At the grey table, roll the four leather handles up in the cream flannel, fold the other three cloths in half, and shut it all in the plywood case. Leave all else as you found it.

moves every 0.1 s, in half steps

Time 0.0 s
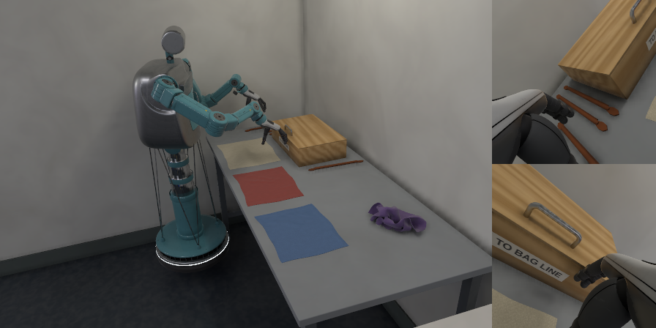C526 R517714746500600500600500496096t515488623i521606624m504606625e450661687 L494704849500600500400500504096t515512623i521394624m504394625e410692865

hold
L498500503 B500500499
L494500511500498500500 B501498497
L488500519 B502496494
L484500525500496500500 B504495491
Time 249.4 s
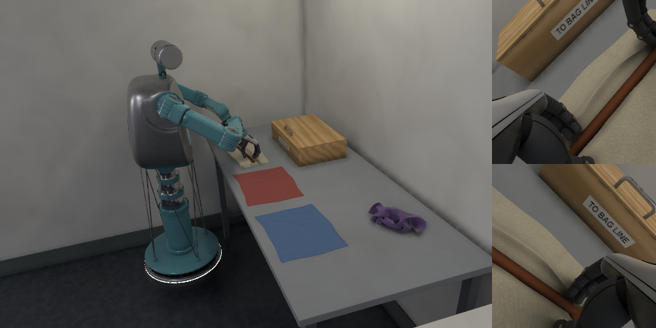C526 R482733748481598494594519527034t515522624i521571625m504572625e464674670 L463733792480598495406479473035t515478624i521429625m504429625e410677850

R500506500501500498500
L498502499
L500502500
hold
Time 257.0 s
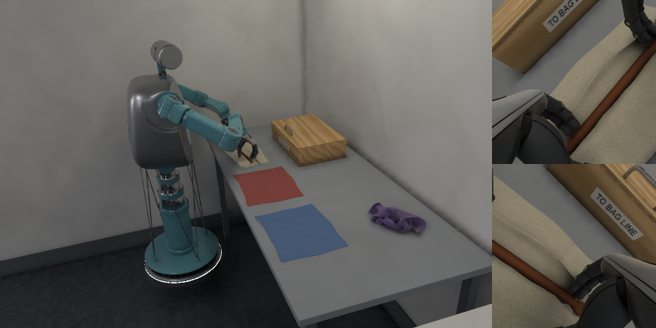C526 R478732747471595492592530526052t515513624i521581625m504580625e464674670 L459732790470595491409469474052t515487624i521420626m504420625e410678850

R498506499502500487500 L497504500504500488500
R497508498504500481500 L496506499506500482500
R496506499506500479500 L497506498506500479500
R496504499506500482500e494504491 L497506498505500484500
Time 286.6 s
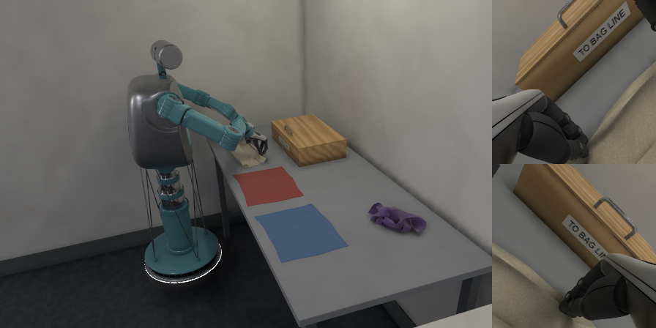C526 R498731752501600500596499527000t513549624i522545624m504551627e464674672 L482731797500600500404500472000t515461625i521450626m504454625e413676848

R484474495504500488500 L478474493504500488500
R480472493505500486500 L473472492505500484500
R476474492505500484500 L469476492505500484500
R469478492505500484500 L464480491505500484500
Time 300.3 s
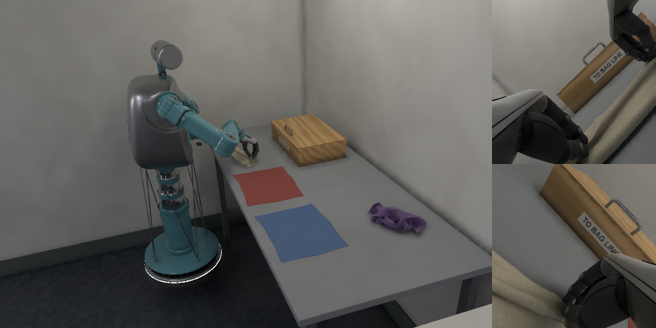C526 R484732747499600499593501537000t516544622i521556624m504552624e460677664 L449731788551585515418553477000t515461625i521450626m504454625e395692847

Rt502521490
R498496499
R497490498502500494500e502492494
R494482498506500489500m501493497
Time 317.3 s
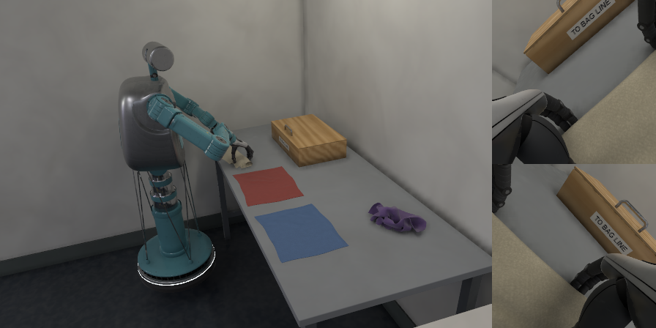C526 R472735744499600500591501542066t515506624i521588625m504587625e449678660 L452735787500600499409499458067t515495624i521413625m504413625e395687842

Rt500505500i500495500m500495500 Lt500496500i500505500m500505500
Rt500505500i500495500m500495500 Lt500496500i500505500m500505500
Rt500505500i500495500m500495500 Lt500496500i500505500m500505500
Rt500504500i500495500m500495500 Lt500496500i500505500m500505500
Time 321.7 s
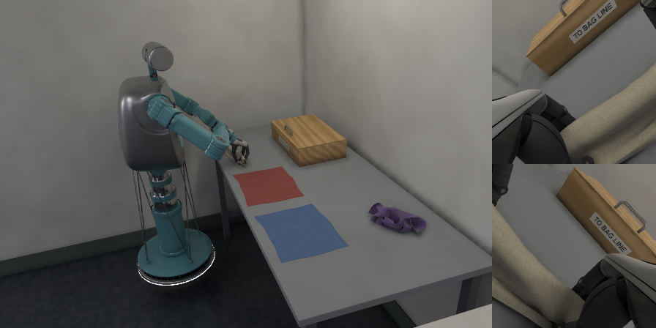C526 R472734744498600500591501542018t516518625i522551626m504551625e449678660 L452732787500600499409499458027t515478623i521437625m505435624e396686842

hold
hold
Ri498487495 Lt501495500m500503500
Lt501494500i500504499
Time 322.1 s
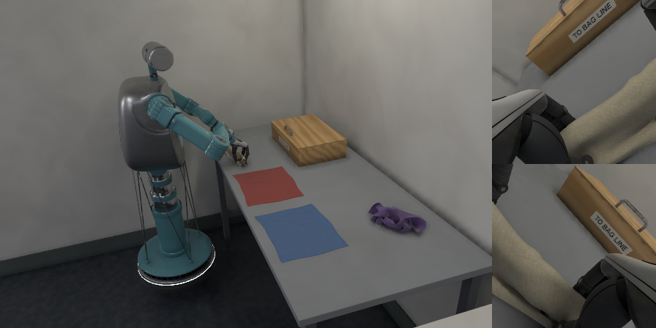C526 R471735743498600500591502542017t516519625i522552626m504551625e449678660 L452733787500600499409499458025t515477623i521437625m505436625e396686842

Rm500495498 Lt501494500i500505499
Lt501492500i500506499m500504499
Lt501490499i499507498m500505498
Rt500519496 Lt501489499i499508498m500505498
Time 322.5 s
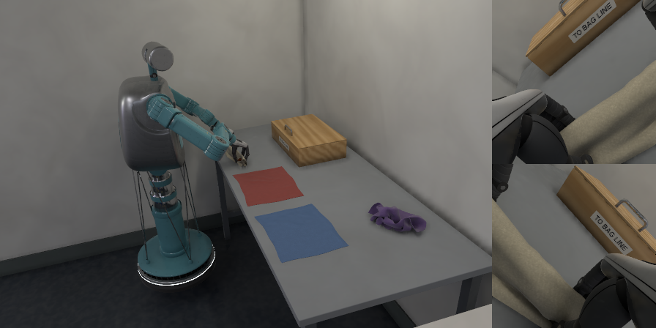C526 R471735743499600500591501542018t517518625i521552626m503551626e449679660 L452732786499600499409499458023t515475623i521438625m505437625e396686842

hold
Lt501495500i500505499m500503500
Lt501497500i500504499
Lt501496500
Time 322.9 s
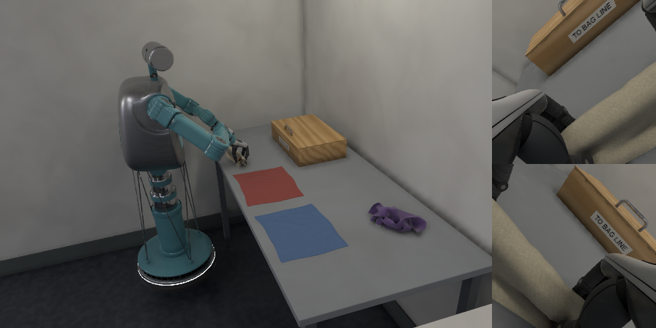C526 R472735743499600500591501542017t517518625i521552626m504548624e449679660 L452732786499600499409498458023t515476623i521438625m505438625e396686842

Lt501494500i500505499m500503499
Lt500492500i500506499m500504499
Lt500491499i500507498
Lt500489498m500505498
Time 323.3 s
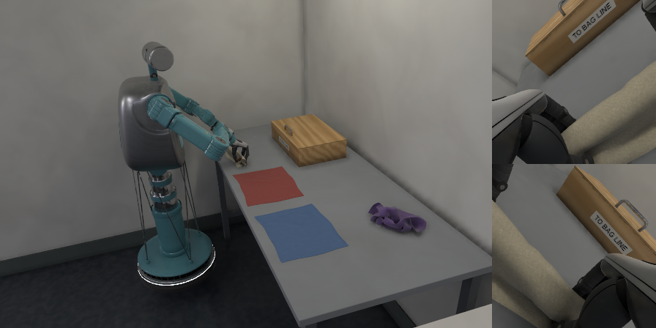C526 R472735743499600500591501542016t517519625i521551626m504548624e449679660 L452732786499600499409498458023t515476624i521439626m504438626e396686842

Lt501488498i500509497m500505498
Lt501487498m500506498
hold
Li499509497
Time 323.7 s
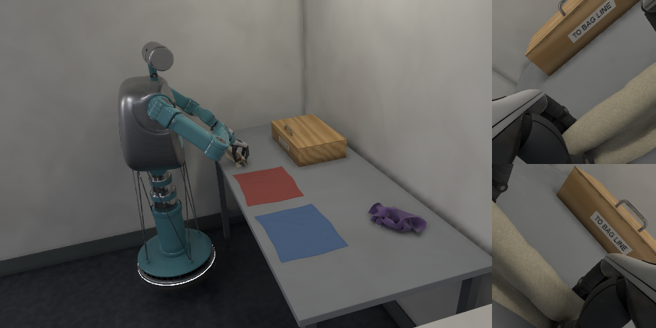C526 R472735744499600500591501542016t517518625i521551626m504548625e449679660 L452732786499600498409498458022t516476624i522439625m504439625e396686842

hold
Lt501489498
Lt500495500i500505499m500503499
hold
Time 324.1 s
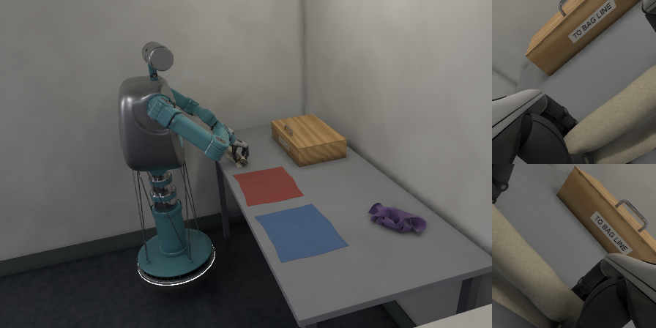C526 R471735744499600500591501542016t516519625i521551626m504548624e449679660 L452732786499600498409498458021t515475624i521439625m504439625e396686842

hold
Lt500493499m500504499
Li499506498
Lt501492499
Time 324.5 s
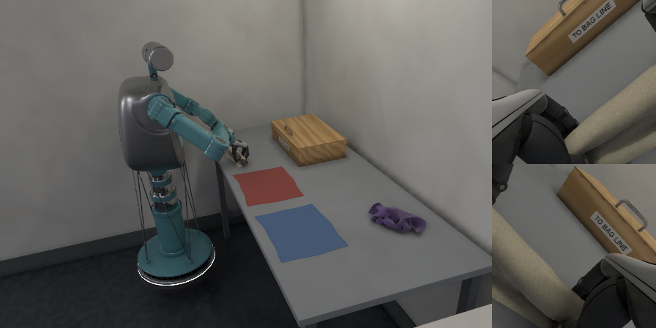C526 R472735744499600500591501542016t516519624i521552626m504548624e449679660 L452732786499600498409498458020t515474623i521440626m504440626e396686842

Lt501492499i499506498
Lt501494500i500505499
Rt500517497
hold
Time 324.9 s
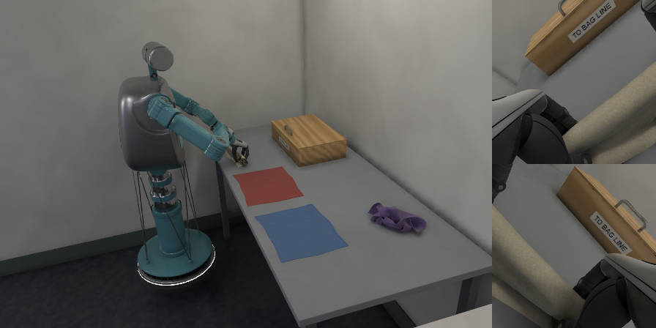C526 R472735744499600500591501542013t516521624i521550626m504548624e449679660 L452732786499600499409498458018t514474624i521441626m504440626e396686842

Li500505499m500503499
Rm501497499
Lt502494499
Lt502493499i499505498m500503499
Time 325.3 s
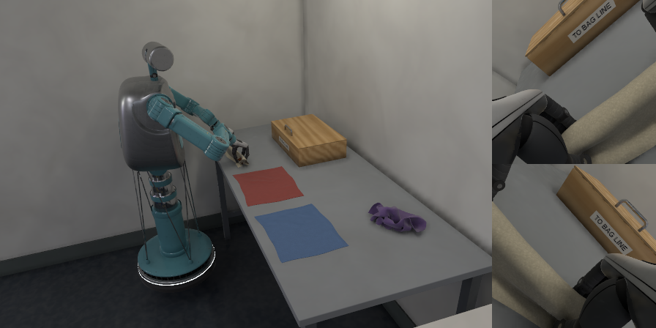C526 R472735743499600500591501542014t516521624i521552626m504549625e449679660 L452732786499600499409498458018t513474623i522441626m504441625e396686842

hold
hold
hold
Lm500503499
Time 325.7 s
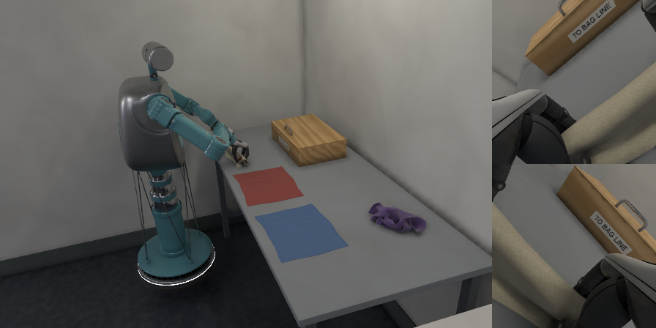C526 R472735743499600500591501542014t516521624i521551626m505549625e449679660 L452732786499600499409498458018t512474623i521441625m504441626e396686842

hold
hold
hold
hold
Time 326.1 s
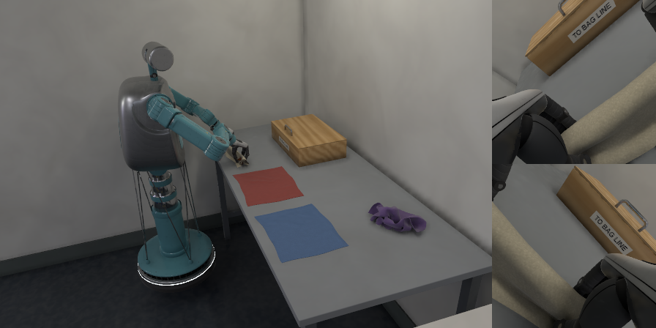C526 R472735743499600500591501542014t516521624i521551626m505549625e449679660 L452732786499600499409498458018t512474623i521441625m504441626e396686842

hold
hold
hold
hold
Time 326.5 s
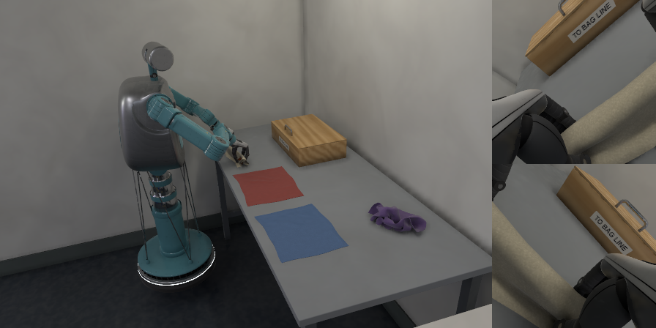C526 R472735744499600500591501542014t516521624i521551626m505549625e449679660 L452732786499600499409498458018t512474623i521441625m504441626e396686842

hold
hold
hold
hold
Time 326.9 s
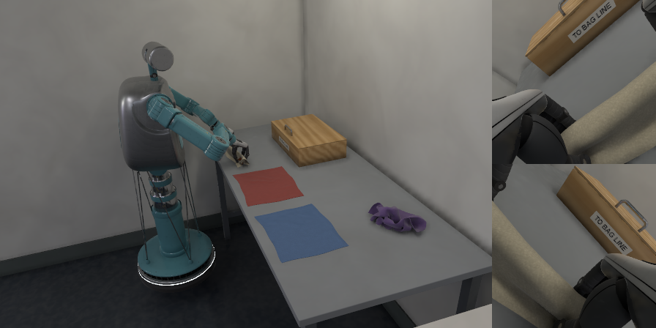C526 R472735744499600500591501542014t516521624i521551626m505549625e449679660 L452732786499600499409498458018t512474623i521441625m504441626e396686842

hold
Lt504492499i500506498m500504498
hold
Lt503493500
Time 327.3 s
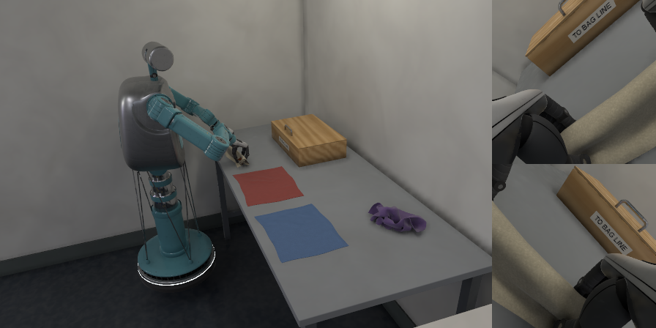C526 R472735744499600500591501542014t516522624i521551626m505549625e449679660 L452732786499600499409498458017t512474623i521442625m504441625e396686842

Lt503494500i500505499m500503499
hold
Lt503493499
Lt503492499i499506498
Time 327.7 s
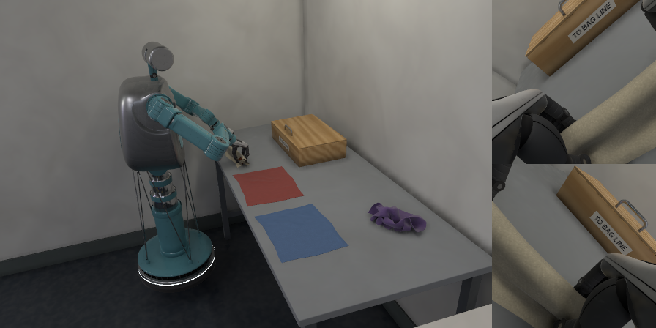C526 R472735744499600500591501542013t516522624i521551626m505549625e449679660 L452732786499600499409498458018t512474623i521442626m504441626e396686842

Lt504490499m501504499
R502500501 Li499507497m501504498
Lt504493500i500505498m500503499
R500500500
hold
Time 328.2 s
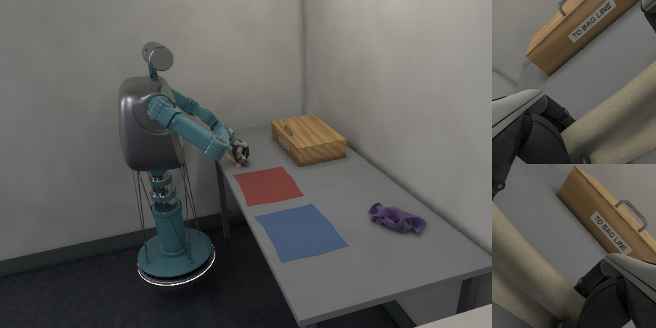C526 R472735744499600500591501542013t516522624i521551626m505549625e449679660 L452732786499600499409498458018t512474623i521441626m504441626e396686842

R500500500500500500500t500514498i499489496m500499499 Lt503495500i500503499m500502499
Rt500504500i500505501m499513502 L496528505503500500500t503504501i500492501m500491501
R500498500498500499500t499490500i501528502m499531501 Lt503516502i500477501m500479501
Rt499483500i499535499m500535501 Lt503521501i500472500m500476500
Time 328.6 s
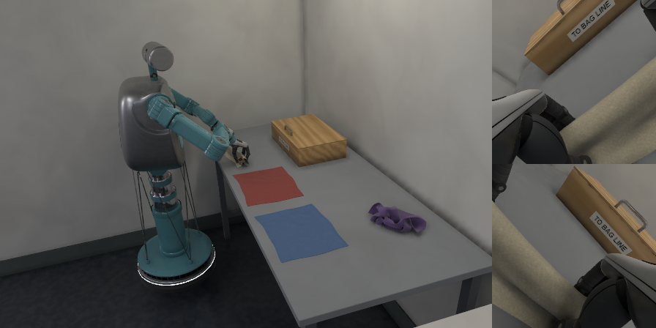C526 R472735744500600500591500542024t516520625i522559628m504561627e449679660 L452733787498600499409498458032t513479624i521433627m504432627e396686842

Rt499482499i499532497m500527498 Lt503519500i500477499m501481499
Rt500489500i499523495m500515498 Lt501510499m500486498
Rt500496500i499510497 Li500494499m500489499
Ri500501499 L500502500t499500500i500499499m500492499
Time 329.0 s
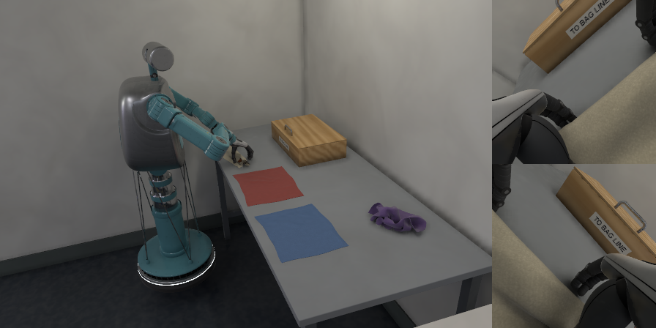C526 R472735744500600500591500542072t515503624i521592625m504589625e449679660 L452735787499600500409499458071t516496624i521410626m504411625e395687842

Rt500501500i500497500 Lm500498500
Li500501500m500501500
Ri500499501 Lm500503500
L500500500
hold
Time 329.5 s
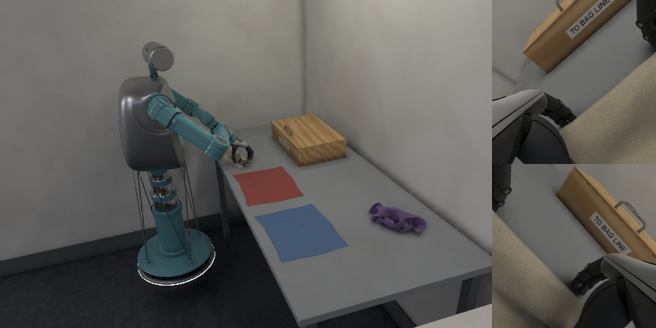C526 R472735744500600499591500542070t515504624i521590625m504590625e449679660 L452735787499600500409499458070t515495624i521410625m504410625e395687842

R498500499
L500498500
hold
hold
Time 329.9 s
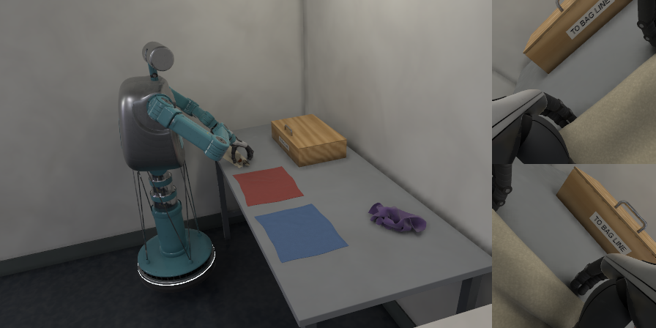C526 R472735743500600499591500542070t515504624i521589626m504590625e449679660 L452735787499600500409499458070t515495625i521411625m504410625e395687842

hold
L501500498
hold
R500500500500500503500 L500498500
hold
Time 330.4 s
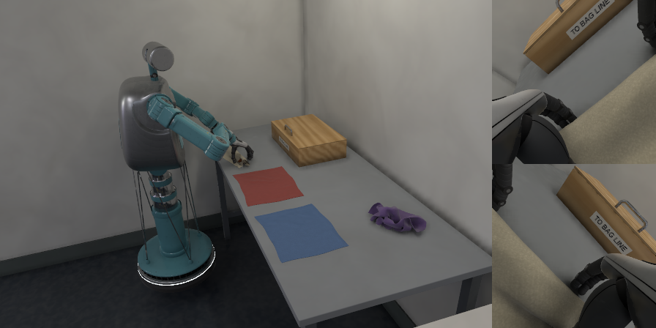C526 R472735743499600500591501542070t515504624i521589626m504590625e449679660 L452735787499600500409499458070t515495624i521411625m504410625e395687842

R500500500
hold
L501498498
hold
hold
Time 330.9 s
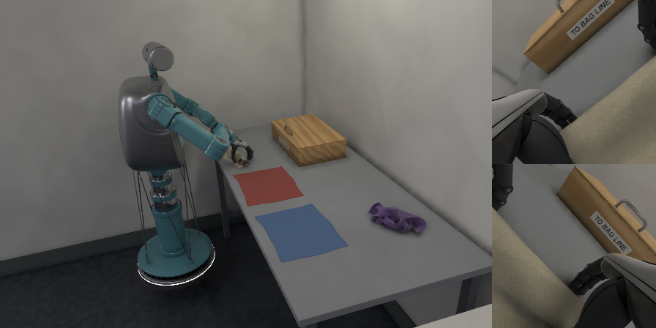C526 R472735743499600500591501542070t515504624i521589626m504590625e449679660 L452734787499600500409499458070t515495624i521411625m504410625e396687842

hold
R500488500t500497500i500503500m500503500 L498488499t500503500i500497500m500497501
R500474500 L497476500
R500462500 L499464502
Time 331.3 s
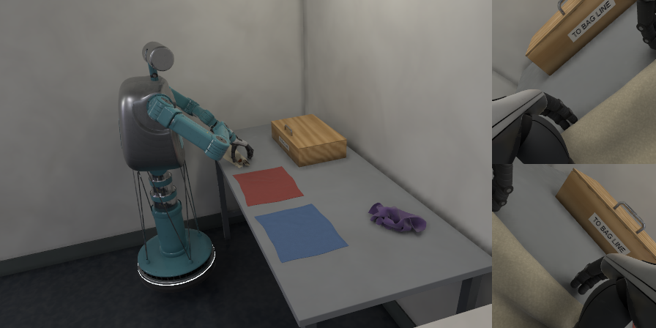C526 R472732744499600500591501542074t515502624i521592626m504592625e449678659 L452732787499600500409499458074t515497625i521408625m504408626e396686842

R496456499501500498500 L500458503498502499500m500499500
R489454502502502494500 L494456511501504496500
R482458504504504491500 L486460519504508491500
R472466507505504486500 L480466530506510485500
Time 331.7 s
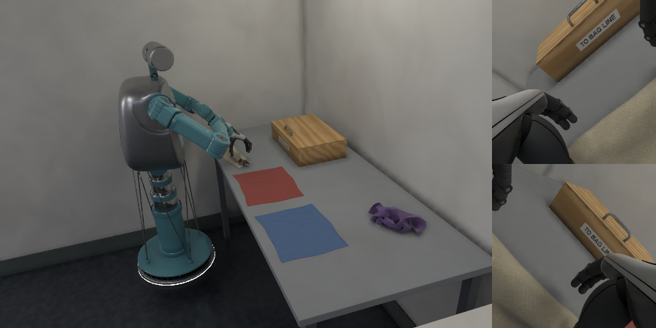C526 R470723744503600502591497541076t515502624i521592626m504592625e450676659 L451723789503600501408503461076t515498625i521408625m504407626e395683845

R466474509506504485500e498506509 L476474535505512484500e465474546
R463476510508504483500 L472478537506514482500
R464478508508504483500 L474478535506514482500
R471484506505504486500 L480484527504510488500
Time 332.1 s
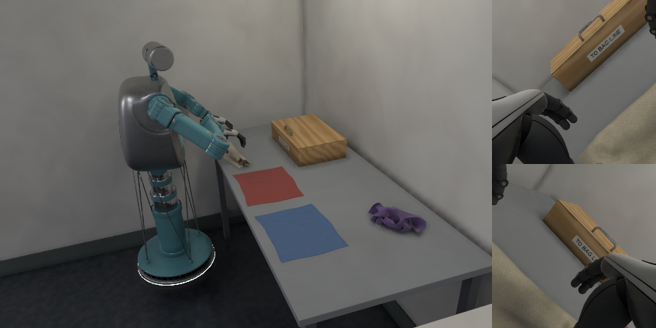C526 R463717746515599507591484538076t515502624i521592626m504592625e450678661 L446718797516599504406517470076t515498625i521408625m504407626e386678855

R481490506503502492500 L487490518503506492500
L494496508
hold
R500500500498500499500
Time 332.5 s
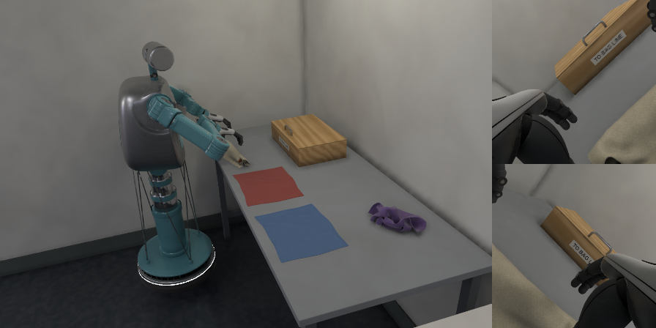C526 R460716746518598508591480537076t515502624i521592626m504592625e449680663 L444716799520598505406520473076t515498625i521408625m504407626e383676858

hold
hold
B503499496
B511498484
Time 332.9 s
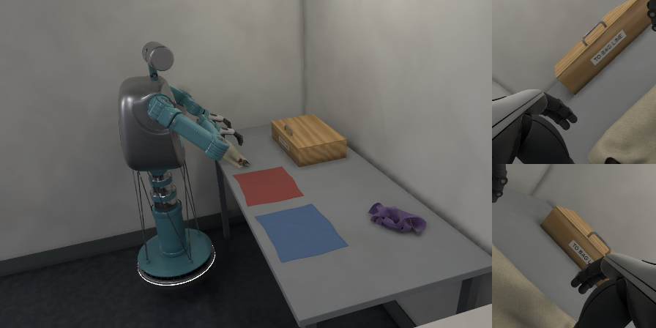C526 R461716746519598508591479536076t515502624i521592626m504592625e449680663 L445716799520598505406520473076t515498625i521408625m504407626e384676858

B522496468
L504502501 B532493454
B540490443
B545489436
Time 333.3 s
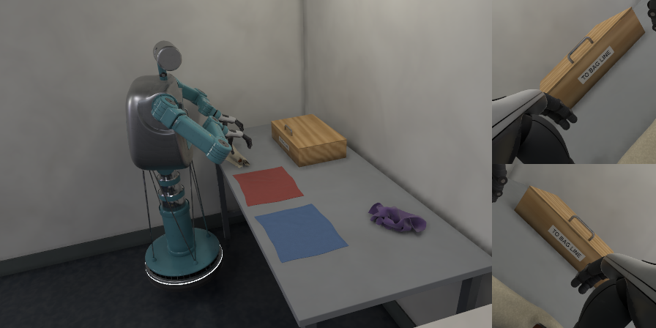C526 R475716733520598505595479524076t515502624i521592626m504592625e452680651 L466716787520598503403520486076t515498625i521408625m504407626e413676854

B545489434
B543489438
B538491445
B530493456
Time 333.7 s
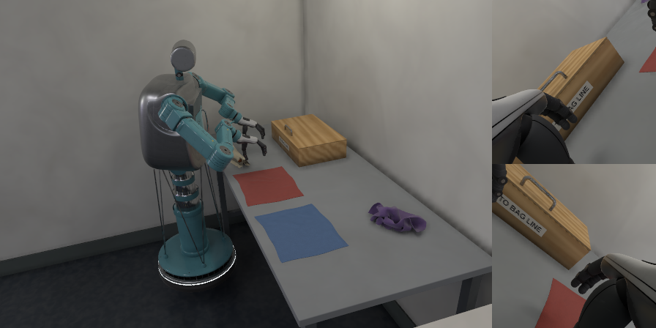C526 R492716710520598501598480505076t515502624i521592626m504592625e454680635 L494716765520598499402520505076t515498625i521408625m504407626e455676841

B520495470
B509498487
hold
hold
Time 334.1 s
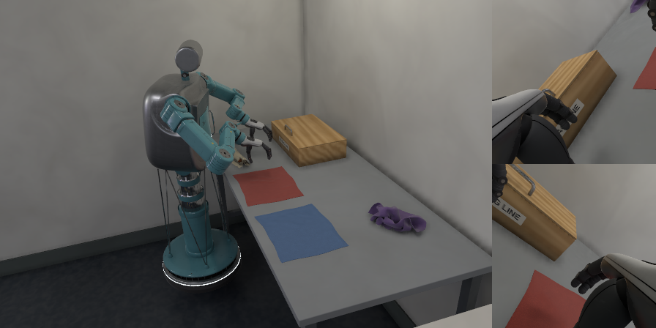C526 R496716703520598500598480500076t515502624i521592626m504592625e454680630 L501716758520598498403520511076t515498625i521408625m504407626e466676835

hold
hold
hold
hold
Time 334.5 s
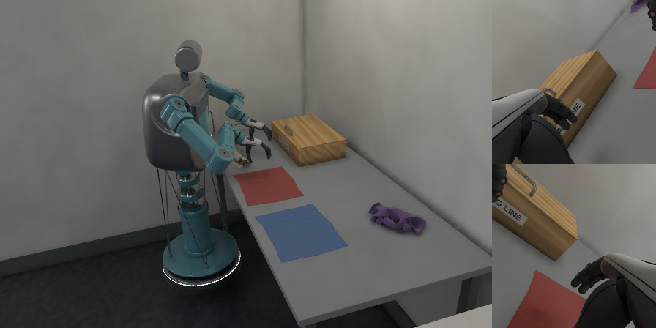C526 R496716703520598500598480500076t515502624i521592626m504592625e454680630 L500716758520598498403520510076t515498625i521408625m504407626e466676835

R510490517500498500500t500501500i500499500m500498500 L502494511500498497500t500499500i500502500m500501500
R524478535500496500500t500507500i500494500m500492500 L505486524500494493500t500494500i500508500m500507500
R536468555500494497500t500512500i500489500m500488500 L506480535500492490500t500489500i500512500m500512500
R542462564500492497500t500512500i500489500m500488500 L510480537500492487500t500489500i500512500m500512500
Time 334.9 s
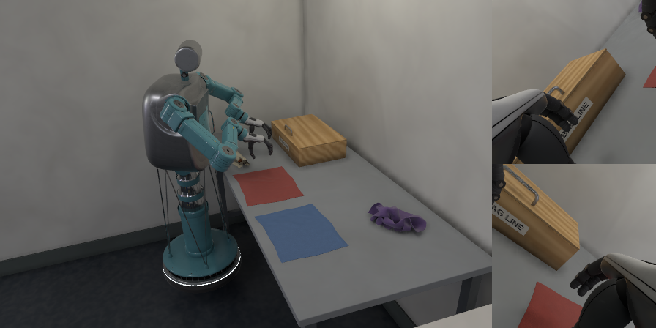C526 R500712710521598500598479502064t515507625i521587626m504586625e459679636 L501714762524597499403524507064t515493625i521415625m504414626e464675839

R544458568500492497500t500511500i500489500m500488500e547480560 L509488524t500490500i500505500m500505500
R542460564501492498500t500510500i500488500m500488500e544476555 L504496508500498497500t500497500i500504500m500505500
R527474540t500509500i500489500m500495500 Lt500498500
R509490514501498498500t500504500i500494500m500495500 L500500500t501500500m500502500
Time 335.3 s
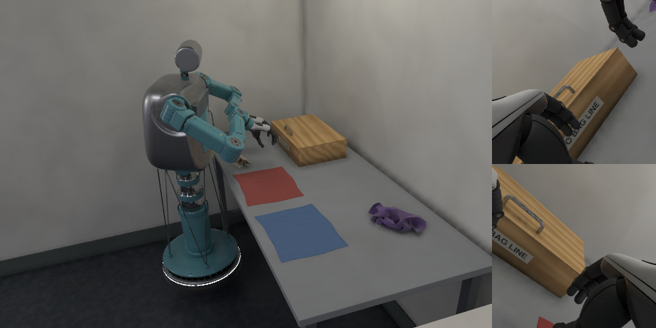C526 R508705722522598501597478507037t515520625i521572626m504572625e467676647 L503712765528596499404528505049t515485625i521422625m504422626e462673841

Rt500503500i500497500 Lt501495499i500504499m500502499
Rt500500499i500498500m500499500 Lt500499500i500501500
Rt500505499i500496499m500499500 Lt500495500i500504500m500503500
Rt500501500i500499500 L500500500t500501500i500499500m500500501
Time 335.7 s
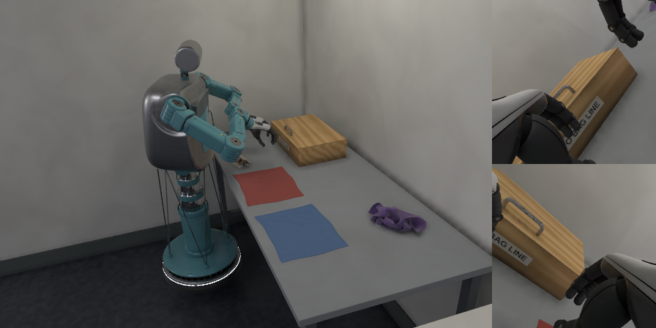C526 R508704722522597502597477508030t515524624i521567625m504570625e467676647 L503712766528596499404528505042t515482624i521425625m504424625e462673841

Rt500505499i500497499m500498499 Li500499500m500499500
Rt500500501i500502500m500499500
hold
hold
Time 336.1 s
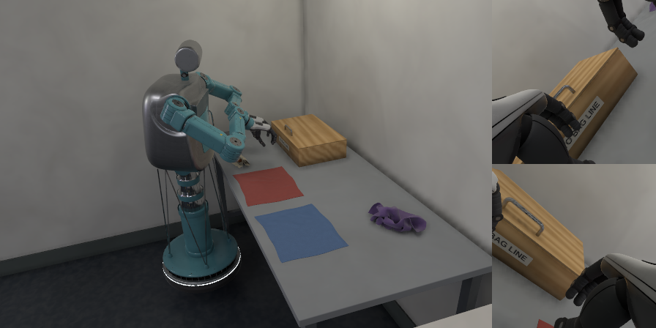C526 R508705722523597502597477508029t515524625i521569625m504569625e467676647 L502712765528596499404528505045t515484624i521424625m504423625e462673841

hold
hold
R510494513500498500500 L508496506500498493500
R522488527500496500500 L518494513500498483500
R530480543500496500500 L526492522500498477500
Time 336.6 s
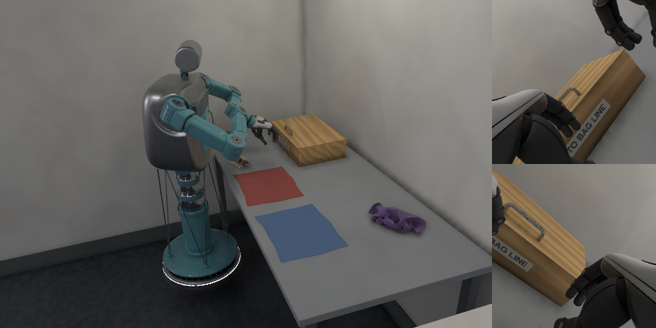C526 R511703726522597502597478509029t515524625i521569625m504569625e468675649 L505711767535594499407535504046t515484624i521424625m504423625e461673842

R536476549498494499500 L531492526499496472500
R539474554500492497500 L535490526498496469500
R539476554501492498500e521476546 L535490526498496469500
R539476554501494498500e520474547 L530490533500494470500
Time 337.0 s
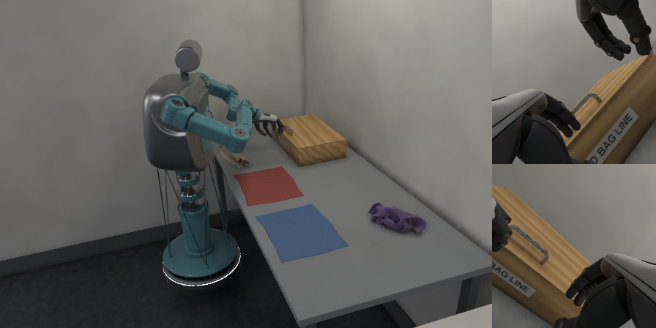C526 R519698737523597503596477514029t515524625i521569625m504569625e473671660 L513708773555584500416555501046t515484624i521424625m504423625e457672846

R540480557501494498500e517476550 L522488541500492470500
R540484560501492498500 L510486553502488471500
R540486560500490497500e514470548 L502484564502484474500e476482522
R537492558501490498500e516454545 L492484571502482477500e475478524
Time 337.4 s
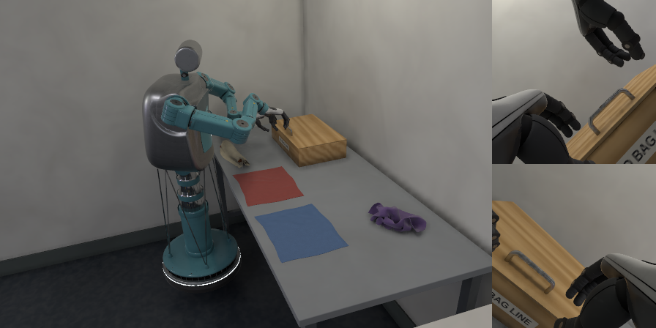C526 R528694750524597504595476520029t515524625i521569625m504569625e476665671 L516705785570571507429571494046t515484624i521424625m504423625e452670850

R535494556502492497500e516444542 L486482575504480478500e474480525
R535496556502492497500e514444545 L484484575503478480500
R535496554501492498500e507458548 L483484572502478481500
R527498540501494498500e500478540 L487488558504482485500
